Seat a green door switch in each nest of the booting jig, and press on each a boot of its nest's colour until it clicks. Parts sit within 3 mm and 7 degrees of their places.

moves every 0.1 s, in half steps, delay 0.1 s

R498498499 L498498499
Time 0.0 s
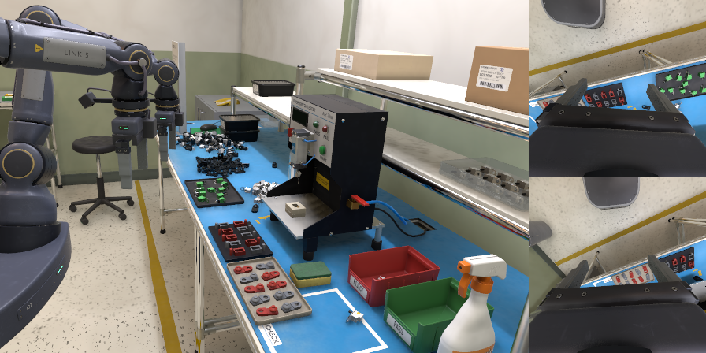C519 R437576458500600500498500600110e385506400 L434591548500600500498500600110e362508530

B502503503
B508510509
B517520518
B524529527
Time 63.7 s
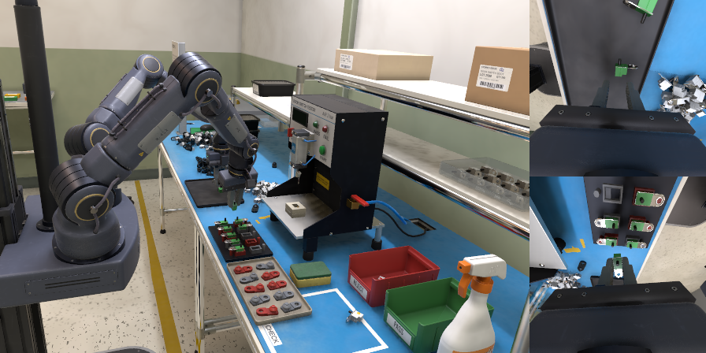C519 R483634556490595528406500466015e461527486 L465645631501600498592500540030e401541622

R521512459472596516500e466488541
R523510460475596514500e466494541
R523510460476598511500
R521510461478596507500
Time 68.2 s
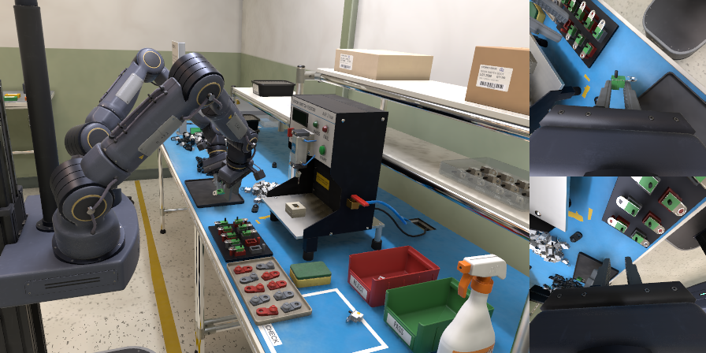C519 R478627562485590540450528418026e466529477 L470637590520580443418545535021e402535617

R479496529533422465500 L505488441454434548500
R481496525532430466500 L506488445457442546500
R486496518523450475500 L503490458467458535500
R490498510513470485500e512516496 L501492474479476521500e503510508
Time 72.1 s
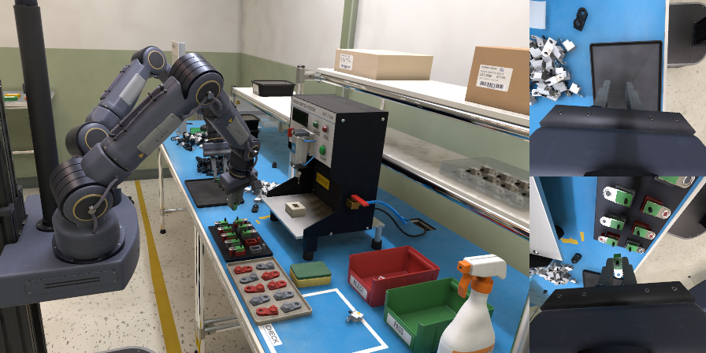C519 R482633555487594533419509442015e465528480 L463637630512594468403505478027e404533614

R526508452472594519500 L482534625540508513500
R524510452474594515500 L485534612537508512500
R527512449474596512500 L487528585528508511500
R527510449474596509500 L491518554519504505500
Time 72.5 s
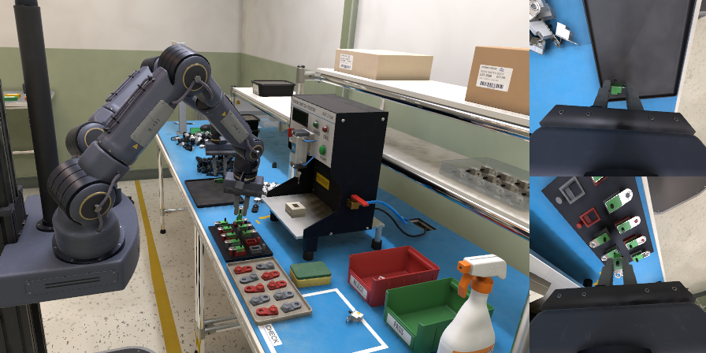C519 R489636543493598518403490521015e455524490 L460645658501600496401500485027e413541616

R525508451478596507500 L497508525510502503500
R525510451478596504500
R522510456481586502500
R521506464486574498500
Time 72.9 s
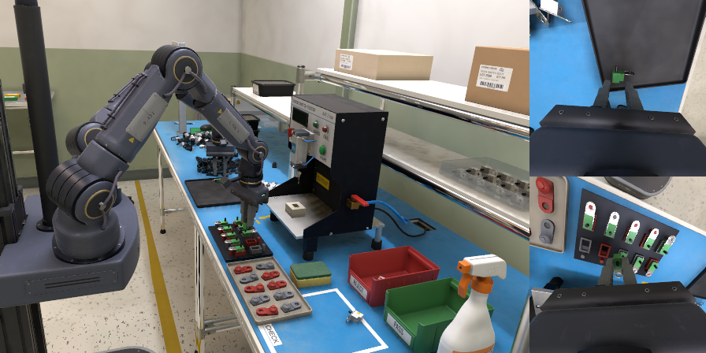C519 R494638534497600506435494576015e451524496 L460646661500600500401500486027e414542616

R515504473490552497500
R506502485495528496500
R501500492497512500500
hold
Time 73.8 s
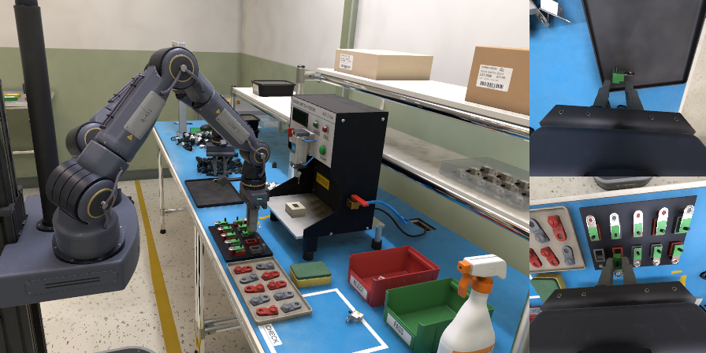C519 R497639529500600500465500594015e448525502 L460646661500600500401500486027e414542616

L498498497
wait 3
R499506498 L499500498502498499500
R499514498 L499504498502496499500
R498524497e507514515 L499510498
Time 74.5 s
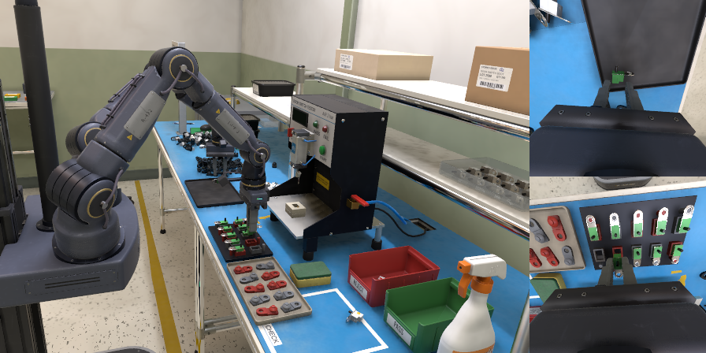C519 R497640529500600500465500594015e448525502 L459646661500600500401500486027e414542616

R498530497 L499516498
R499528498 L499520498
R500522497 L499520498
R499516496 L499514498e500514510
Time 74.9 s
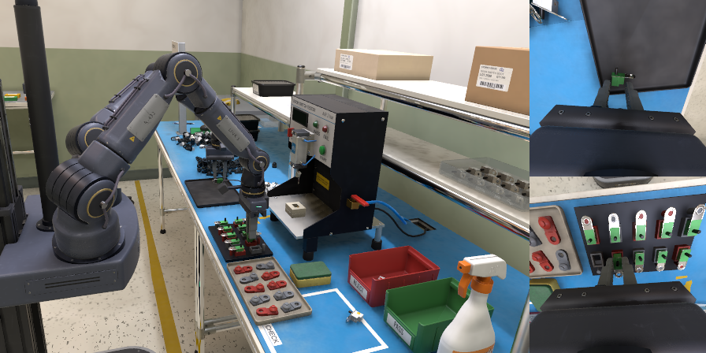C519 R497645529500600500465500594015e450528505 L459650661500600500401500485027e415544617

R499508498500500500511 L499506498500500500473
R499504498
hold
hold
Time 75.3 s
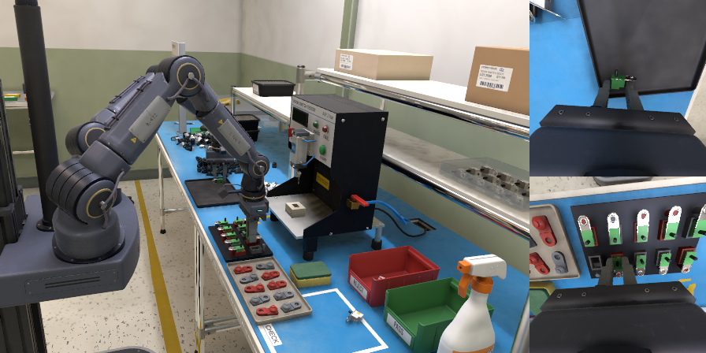C519 R497648529500600500465500594015e451530505 L459652661500600500401500485024e414546618

hold
hold
R499494498
R498480497 L499486498
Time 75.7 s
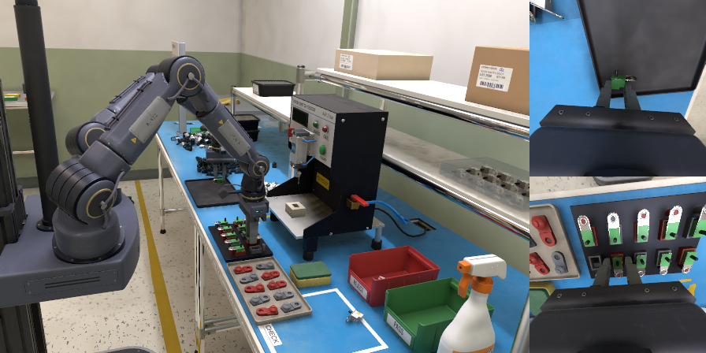C519 R497648529500600500465500594026e451530506 L459652661500600500401500485021e414546618

R499460498502498499500 L499470496
R495432504503486500500 L503456480496498498500
R490412510506470501500 L504454459489496496500
R484422525511444502500 L510464427480496493500
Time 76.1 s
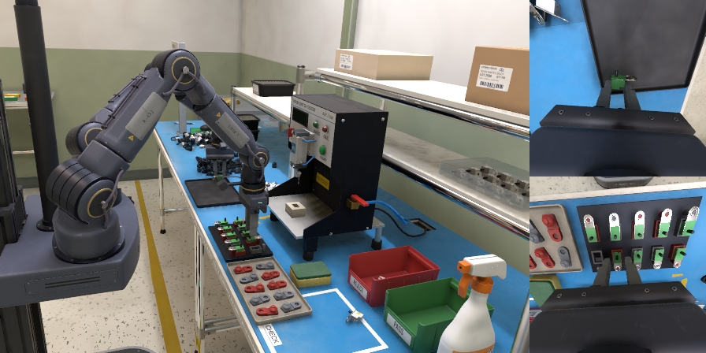C519 R496637530500600501458499591026e446522499 L460646659501600498401501484021e412540616

R479450531514424502500 L514480399473494491500
R476476538519410498500 L518488378466492488500
R473492541522406496500 L521486369463492488500
R473498541522404493500e530508470 L521484366462492489500
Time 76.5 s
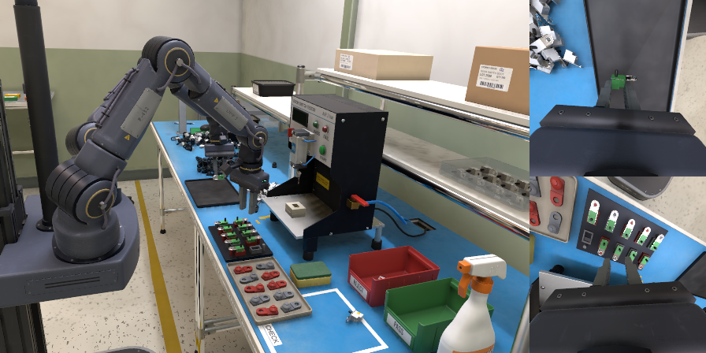C519 R492628537497599511419491557026e448519491 L462642639508598480402503479021e408536614

R474498542523404490500e531512474 L520484364462492489500
R473498543526404488500e534514472 L520484364460492487500
R473496541528406484500 L520482364460492487500
R473498541530406480500 L520480364460492490500
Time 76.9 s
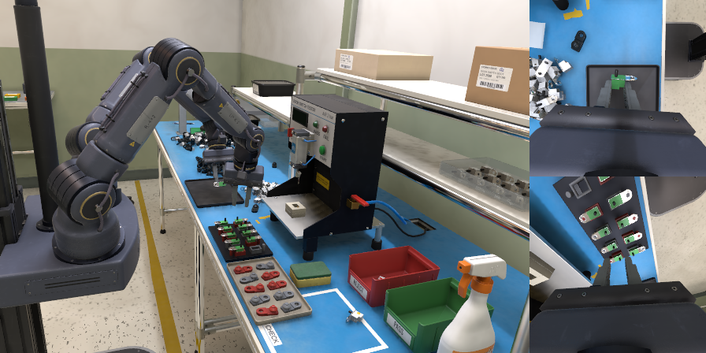C519 R487627547491597524401494487026e455521484 L467639610517587454404504472021e405533614

R473498541530408477500 L519482370461494492500
R471498542532408473500 L516484382466496491500
R471496542533410470500 L513486405471496492500
R473496541533412467500 L508490441481496495500
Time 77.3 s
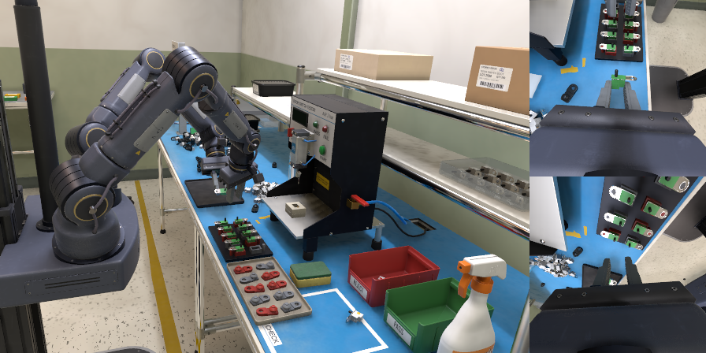C519 R481627556486592537435520426026e463526478 L470635582525570432406501467021e404535616

R474496542533416465500 L505494471490498497500
R475496539533420465500 L502496486
R477496533530430467500
R484496525523450475500 L498500497500500500500
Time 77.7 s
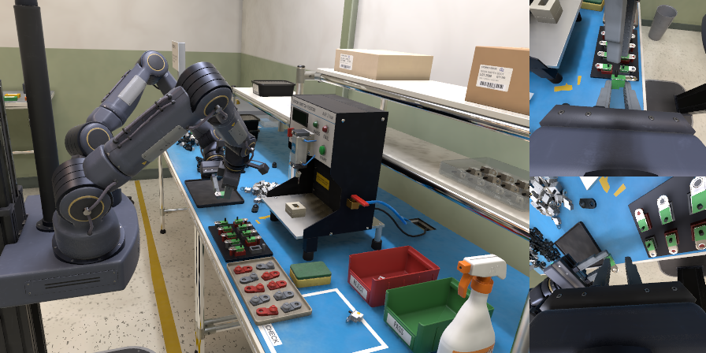C519 R475627566482586548499549413026e471533473 L472634574527562427406500465021e405537617

R488498514516472485500
R494498505508488494500
R497500500502496499500
R499498498
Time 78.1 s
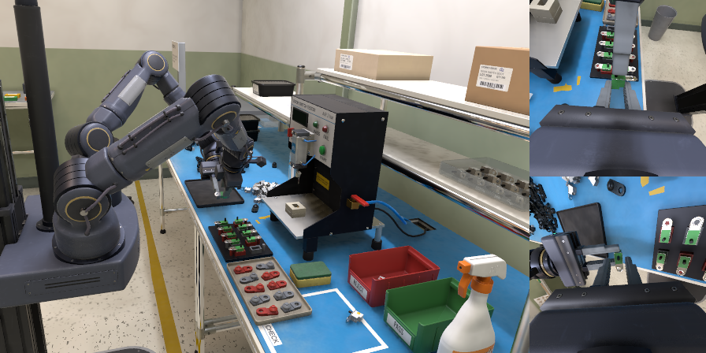C519 R473626570480582554528557423026e475538471 L472634573527562427406500465021e405537617

hold
hold
hold
R499502498
R499506498
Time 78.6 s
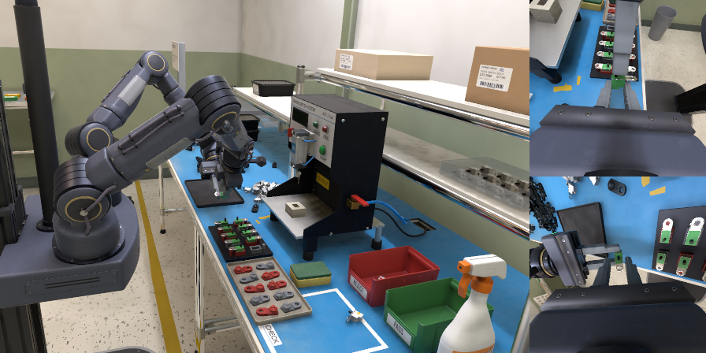C519 R473626570480582554529557423026e475538471 L472634573527562427406500465021e405537617

R495512504
R494518509
R494516509
R495512506500500500474
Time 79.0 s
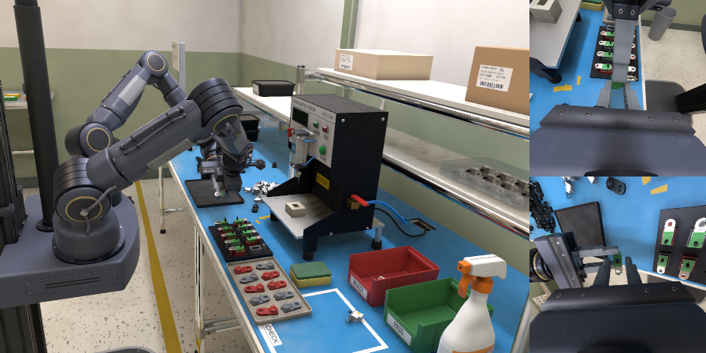C519 R472630571480582554529557423026e476540473 L472634573527562427406500465021e405537617

L499498498
hold
hold
L499498498500500500510
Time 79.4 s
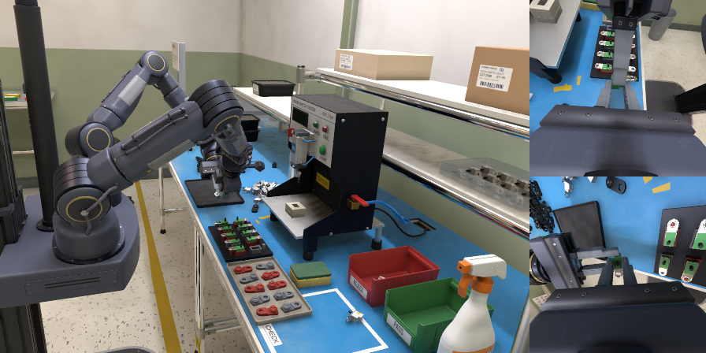C519 R472631572480582554529557423015e476541475 L472634573527562427406500465021e405537617

L499498498500500500509
hold
hold
L497498500e496504505
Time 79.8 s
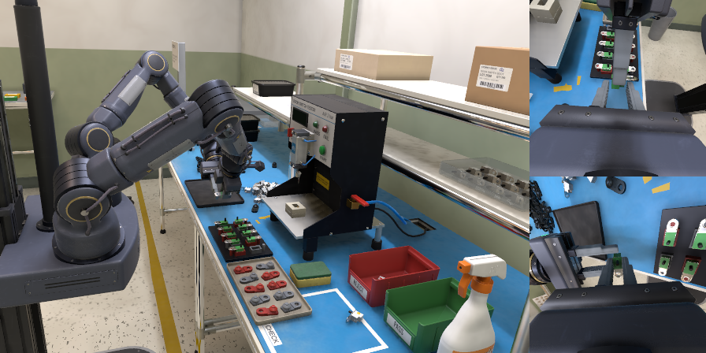C519 R472631572480582553529557423015e476541475 L472634573527562427406500465031e405537617

R499498498500502500500 L495492506
R500498497498504501500 L491484517503502498500
R506500488493516508500 L480474530514510492500
R512500476485532517500 L469470539528522484500
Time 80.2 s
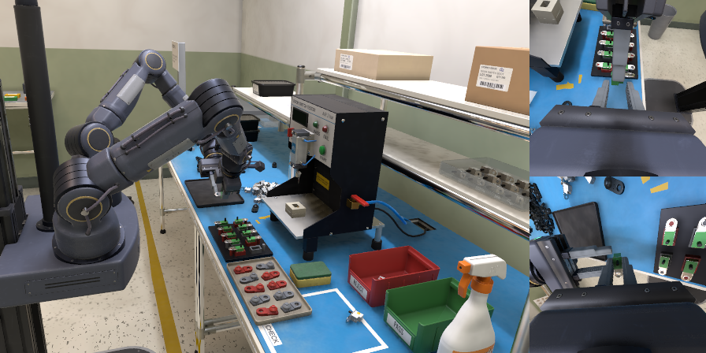C519 R473631571480583553522556420015e475540475 L470631578527565429405504468030e401534617

R517498462477552525500 L461474537542540476500
R522500450470570533500e466458511 L457480536555556470500
R529502443467582535500e462458513 L452482536563566470500
R531502441467586535500e464464515 L451480538563572474500
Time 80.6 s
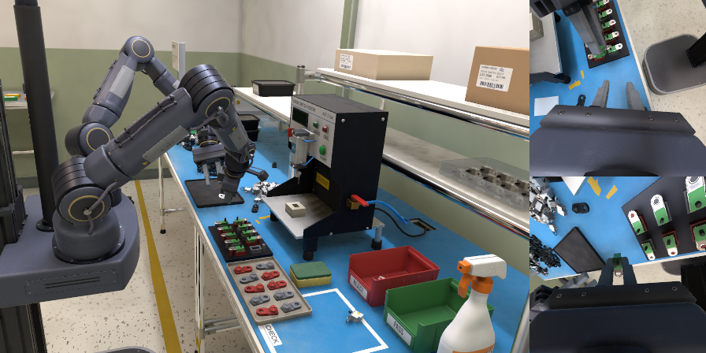C519 R477631563484588545476541412015e471534476 L462627586520581445404527505030e395526611

R529504443469586531500 L449480539559576482500
R531508441469590529500 L449478539557580489500
R531510441468592527500 L452478539553582497500
R529510443470592523500 L455478537548576504500
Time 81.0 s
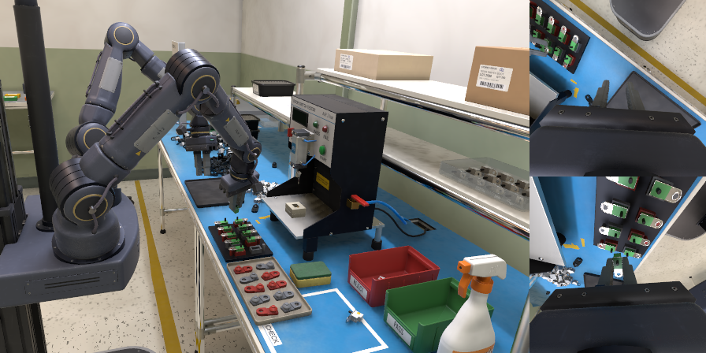C519 R484633550488594533418509444015e463526479 L451622595509597477431522569030e387516601

R529510443472592519500 L463482528536560505500
R529510443474592515500 L475488517525540506500
R531510441474596512500 L486494508512522506500
R532512440476598511500e471496542
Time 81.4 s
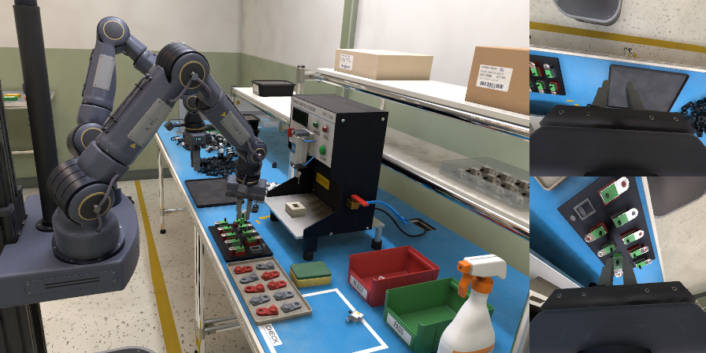C519 R491635537493598520401491512015e457523485 L444619600501600500464501593030e382512596

R531510441478596507500
R529510443478596504500
R526508448483586501500
R523506455486574498500
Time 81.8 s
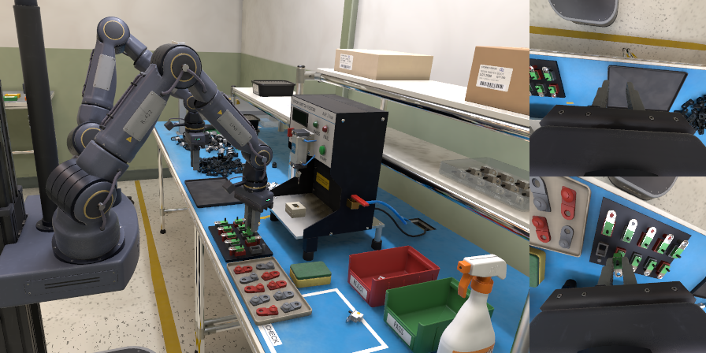C519 R497638525498600507436493576015e451523494 L444619601500600500465500594030e382512596

R516504468489552498500 L499498498502500499500
R507502482493528498500
hold
R499500498500502500500
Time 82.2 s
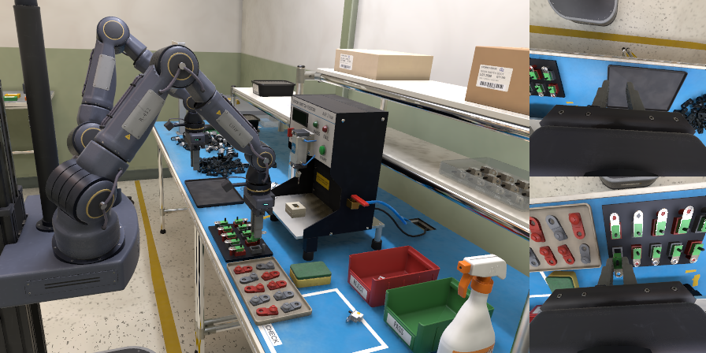C519 R500639519500600500465500594015e449524499 L444619601500600500465500594030e382512596

hold
R499498498500500500500
R499500498
R499506498
R499514498
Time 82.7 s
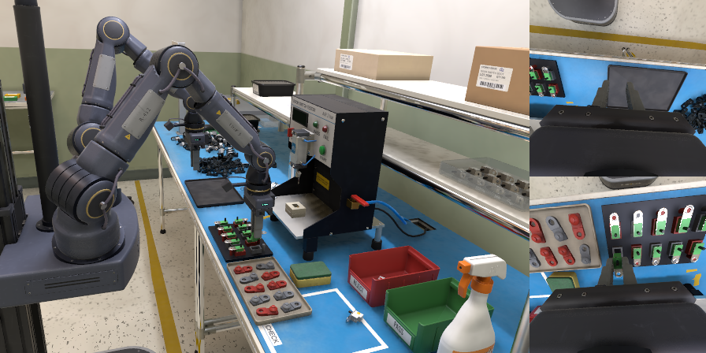C519 R500639519500600500465500594015e449524499 L444619601500600500465500594030e382512596

R499524498
R499530498
R499528498
R500522497
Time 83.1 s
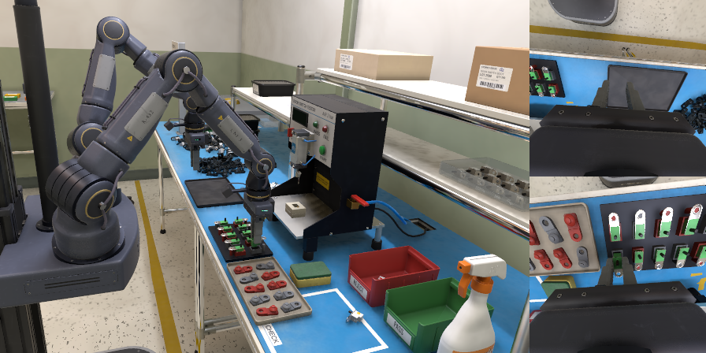C519 R500644519500600500465500594015e451527501 L444619601500600500465500594030e382512596

R498516497
R499510498500500500511
hold
hold
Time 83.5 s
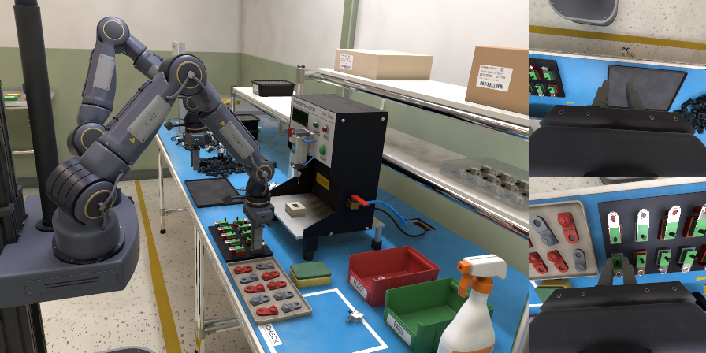C519 R500648519500600500465500594015e453529502 L444619601500600500465500594030e382512596

hold
R499496498500500500503
R499488498
R499476496
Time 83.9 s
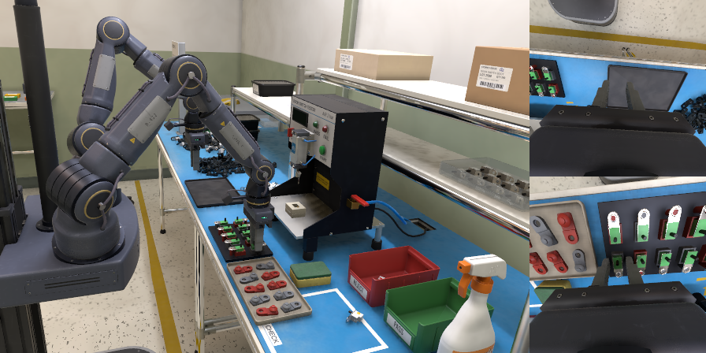C519 R500648519500600500465500594029e453528502 L444619601500600500465500594030e382512596

R503468485500504500500
R510472467500508500500
R519492443500512500500
R527514424500514500500e528506474
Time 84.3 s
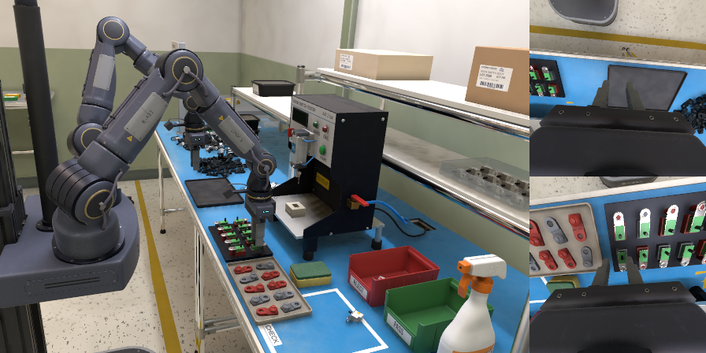C519 R502642516500600500468500595029e452526499 L444619601500600500465500594030e382512596

R527522429500514500500e530510477
R519516445500510500500e524510482
R510508470502506499500
R503502488
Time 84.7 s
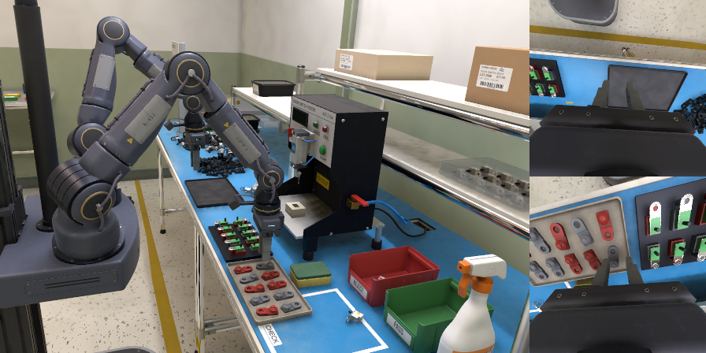C519 R507646501500600500477500597029e458527492 L444619601500600500465500594030e382512596

hold
hold
R498504501500502500500
R498512501
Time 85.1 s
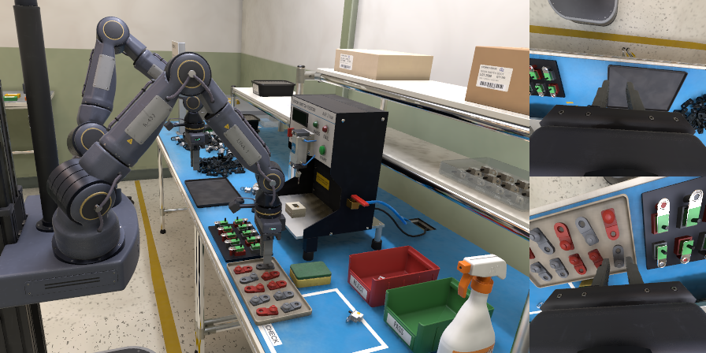C519 R507646500500600500478500598029e458527492 L444619601500600500465500594030e382512596

R500522500500502500500
R499526498
R499522498
R499514498500500500471
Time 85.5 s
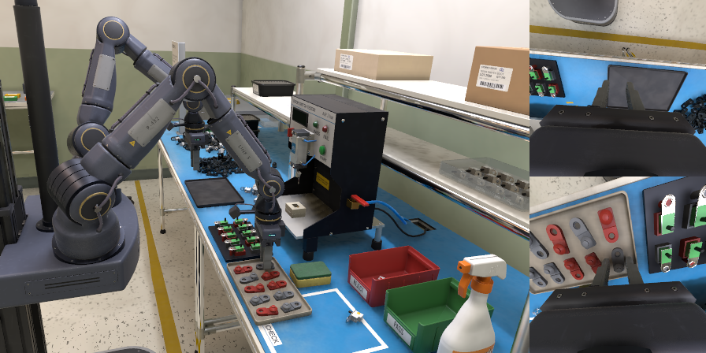C519 R507651500500600500479500598029e460530493 L444619601500600500465500594030e382512596

R499506498
hold
hold
hold
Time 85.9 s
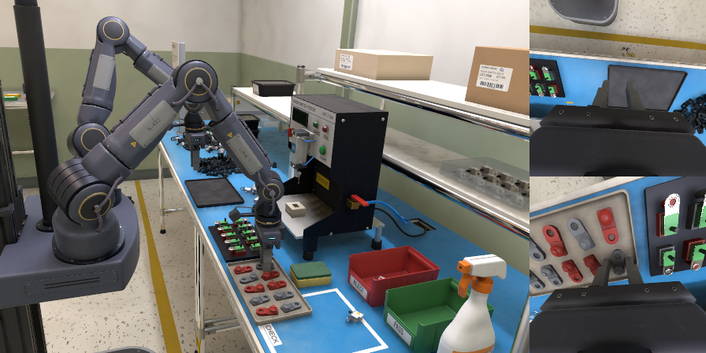C519 R507653500500600500479500598025e461531494 L444619601500600500465500594030e382512596

R499500498
R499498498
R499486498
R498472501
R489456508
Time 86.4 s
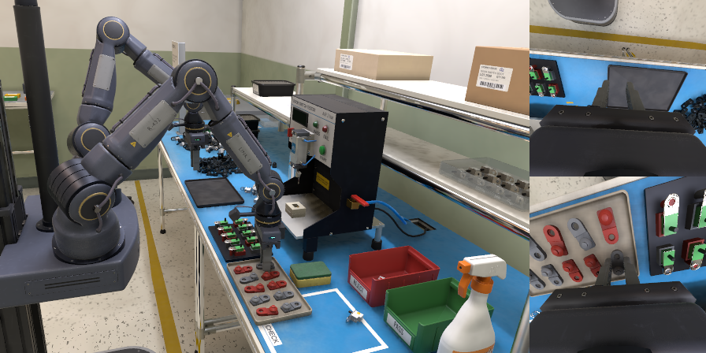C519 R507652500500600500479500598021e460530493 L444619601500600500465500594030e382512596

R476446518500498500500
R455454540500492500500
R434474558500488500500
R422490569500486500500
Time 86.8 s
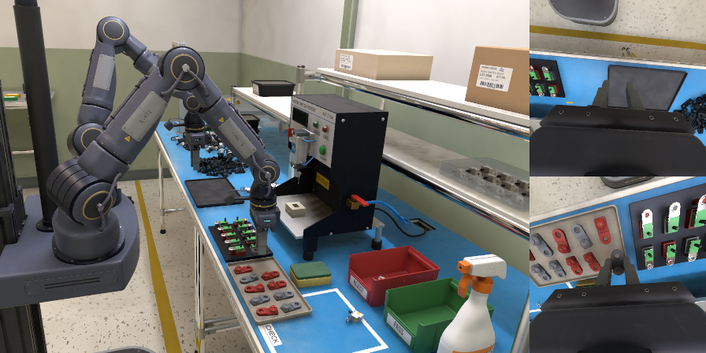C519 R500641507500600500475500597021e449522495 L444619601500600500465500594030e382512596

R416496574500486500500
R430500560498488501500
R453500541500492500500
R476500521501496502500e484500515
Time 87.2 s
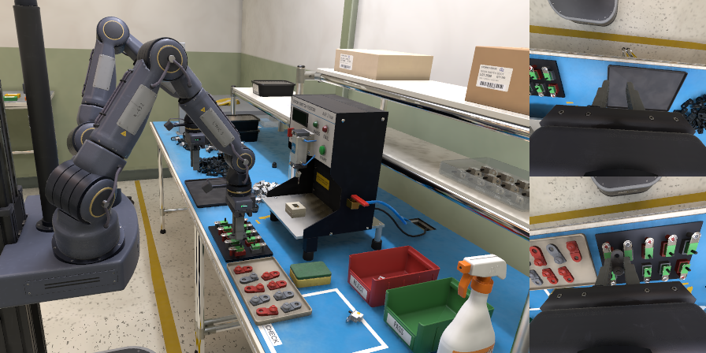C519 R486641521500600499467501594021e442521501 L444619601500600500465500594030e382512596

R490498507501498502500
hold
hold
hold
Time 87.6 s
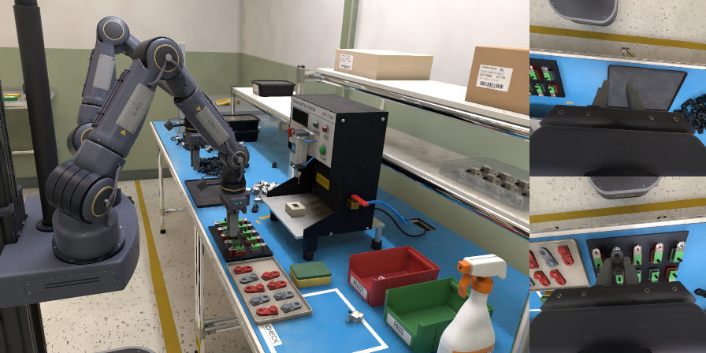C519 R483641524500600500465500594021e439520503 L444619601500600500465500594030e382512596

R499506496
R498512497
R499518498
R499522498
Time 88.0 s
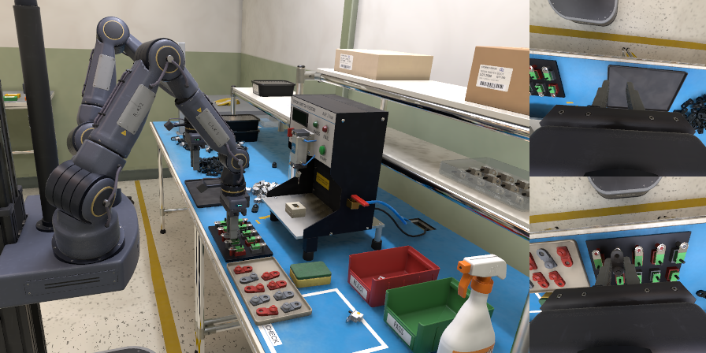C519 R483643524500600500465500594021e441522504 L444619601500600500465500594030e382512596

R499522498
R499520498
R499518498
R499524498
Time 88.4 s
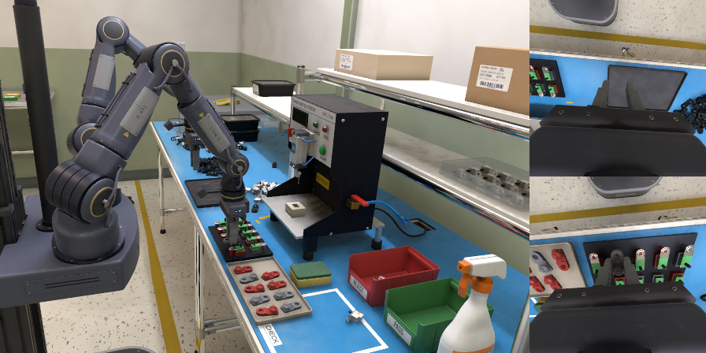C519 R483647524500600500465500594021e443523505 L444619601500600500465500594030e382512596

R499526498500500500500
R499528498
hold
hold
R499514498
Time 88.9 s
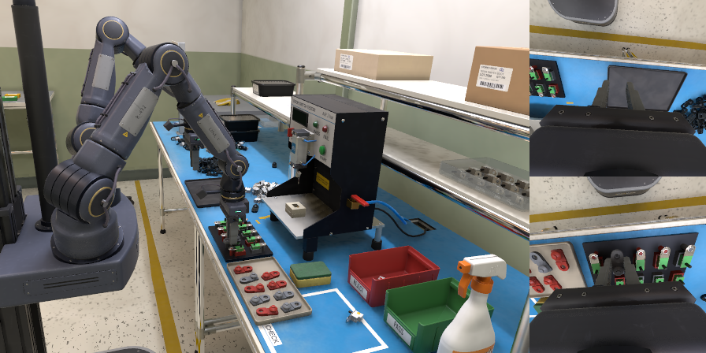C519 R483647524500600500465500594021e443524505 L444619601500600500465500594030e383512596

R499502498500500500510
R499500498500500500507
hold
hold
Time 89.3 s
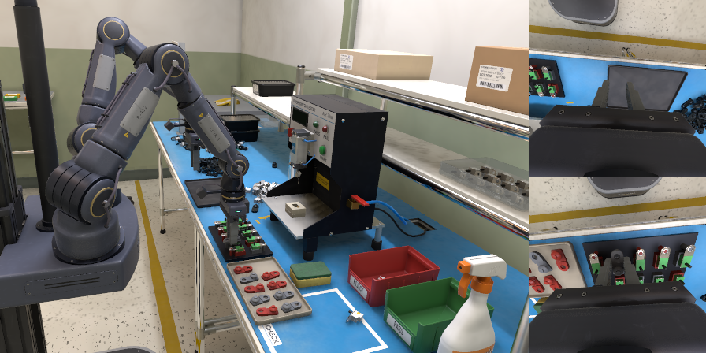C519 R483647524500600500465500594025e442524505 L444619601500600500465500594030e382512596

R498496497
R498486497
R499476496
R505472484
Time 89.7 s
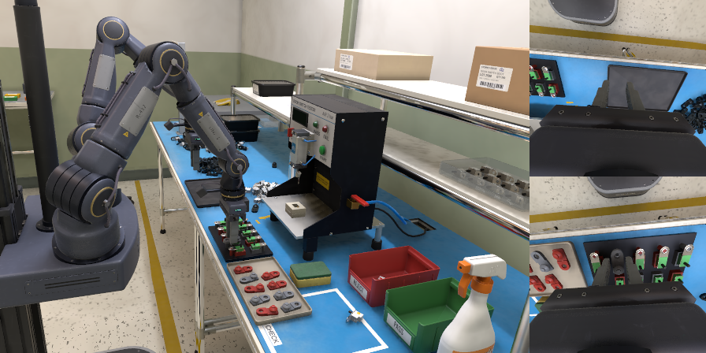C519 R483645524500600500465500594028e442523504 L444619601500600500465500594030e382512596

R512474466
R521490439500498500500
R531506411
R535518403500498500500
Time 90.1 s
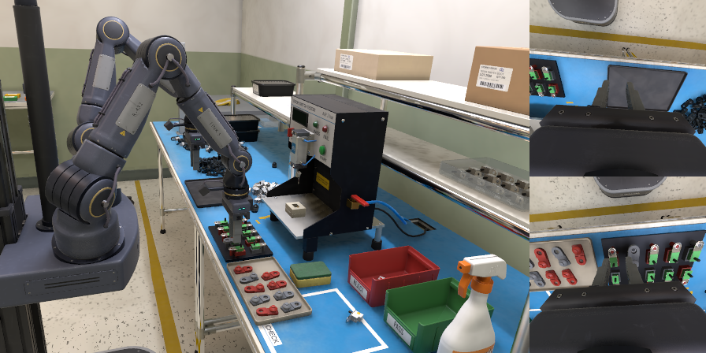C519 R486642514500600500464500593028e442519498 L444619601500600500465500594030e382512596

R533524407
R524520432
R514512459
R505504481
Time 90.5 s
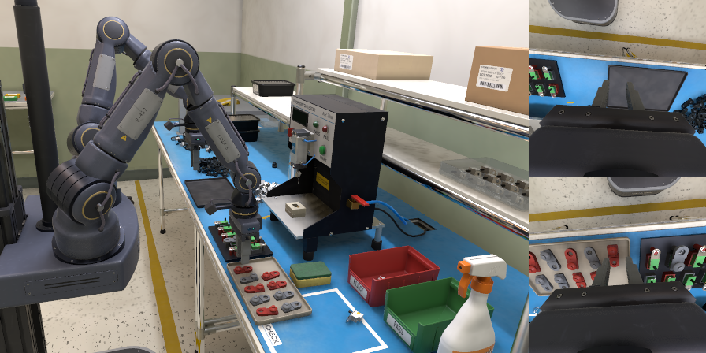C519 R492646497500600500464500593028e452520488 L444619601500600500465500594030e382512596

hold
hold
hold
hold
R500506500500498500500
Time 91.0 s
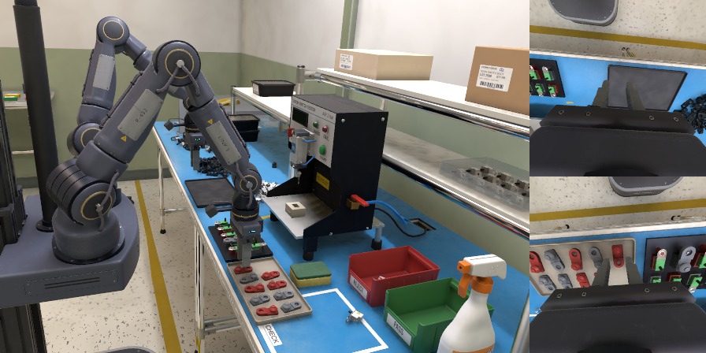C519 R493646495500600500464500593028e453521487 L444619601500600500465500594030e382512596

R500512500
R497520500
R497526500
R499522498
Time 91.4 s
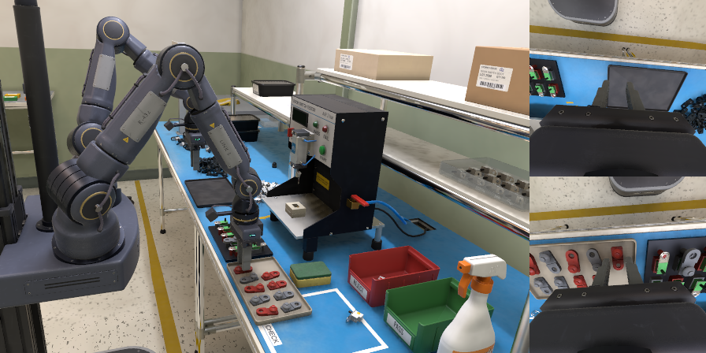C519 R493651495500600500463500593028e456523488 L444619601500600500465500594030e382512596

R499516498500500500472
hold
hold
hold
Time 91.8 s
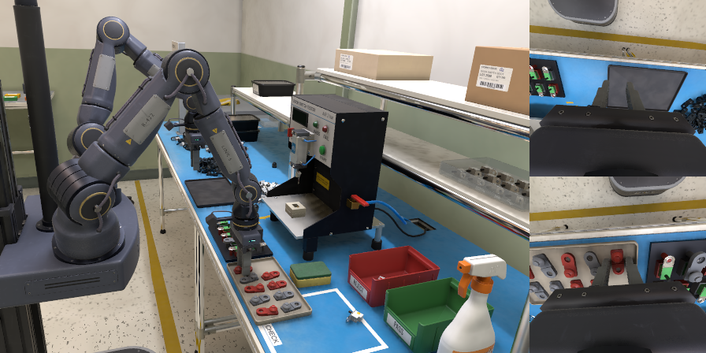C519 R493653495500600500463500593028e457525488 L444619601500600500465500594030e382512596

hold
hold
R499498498
R499488498
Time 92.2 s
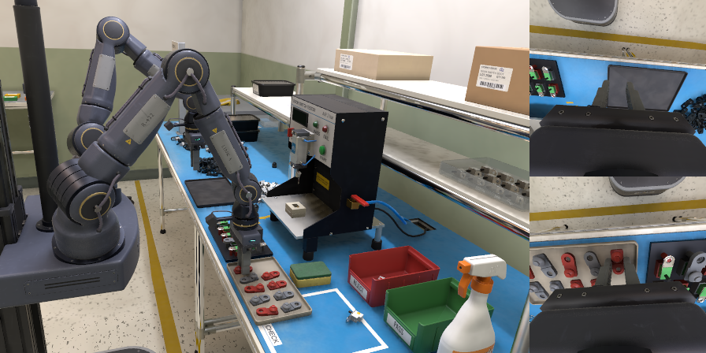C519 R493653495500600500463500593021e457525488 L444619601500600500465500594030e382512596

R500472500
R501454512e470478503
R503446528e461476512
R506456558500502500500
